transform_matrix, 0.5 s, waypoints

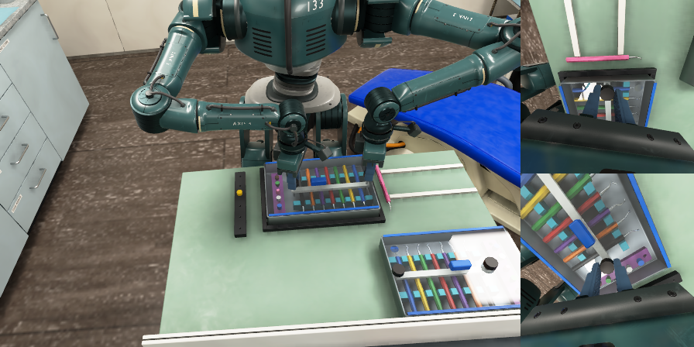R 331 9 915, 0 1 -100, 97 -26 0, 24. L 311 201 927, 0 0 -100, 99 -16 0, 24. Base. Camera 995 27 1647, -68 -11 -72, -7 99 -8
right matrix: 0.258 0.966 0.002 0.331 0.966 -0.258 0.006 0.009 0.007 0.000 -1.000 0.915; gripper: 0.024
left matrix: 0.162 0.987 0.000 0.311 0.987 -0.162 -0.001 0.201 -0.001 0.000 -1.000 0.927; gripper: 0.024
base: 0.000 0.000 0.000

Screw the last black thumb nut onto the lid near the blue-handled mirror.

right matrix: 0.258 0.966 0.001 0.331 0.966 -0.258 0.005 0.009 0.005 -0.001 -1.000 0.913; gripper: 0.000
left matrix: 0.162 0.987 0.000 0.311 0.987 -0.162 -0.001 0.201 -0.001 0.000 -1.000 0.914; gripper: 0.001
